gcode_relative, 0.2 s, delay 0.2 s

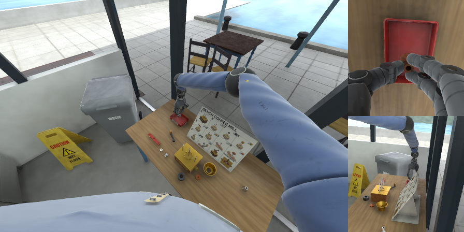R 858 187 92, -1 1 -100, -88 48 1, 1, tips 0 -14 176, 15 10 178, -15 10 178. Camera 133 21 950, 61 18 -77, 29 -96 0

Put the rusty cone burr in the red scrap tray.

G91 G1 X-4.6 Y-2.2 Z-21.4 A0.0 B0.0 C0.0 S0.0
